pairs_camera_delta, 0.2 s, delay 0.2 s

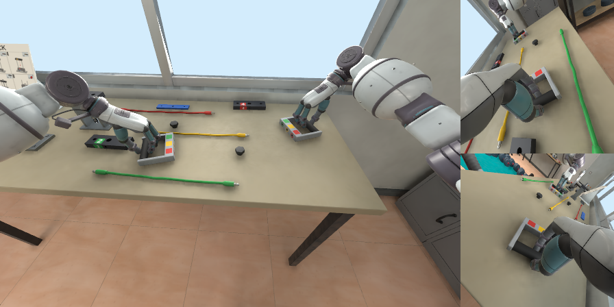R 330 -133 727, 0 70 71, -97 18 -17, 20, tips 21 35 153, 29 75 154, 6 76 154. L -309 -17 608, 0 70 71, -97 18 -18, 20, tips 21 -38 152, 30 -77 154, 6 -78 154. Base. Camera 440, 0 -71 -71

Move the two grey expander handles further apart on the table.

R: position x=+0 y=-3 z=+2 rotation rx=+0.2 ry=-0.1 rz=-0.1 grip=-15 thumb thumb_x=+3 thumb_y=+28 thumb_z=-10 index index_x=-1 index_y=-19 index_z=-7 middle middle_x=+1 middle_y=-9 middle_z=-3 | L: position x=+0 y=+0 z=+0 rotation rx=+0.0 ry=-0.2 rz=-0.2 grip=-15 thumb thumb_x=+3 thumb_y=-26 thumb_z=-9 index index_x=-1 index_y=+16 index_z=-6 middle middle_x=+0 middle_y=+8 middle_z=-3 | base forward=+0 left=+0 turn_left=+0.0
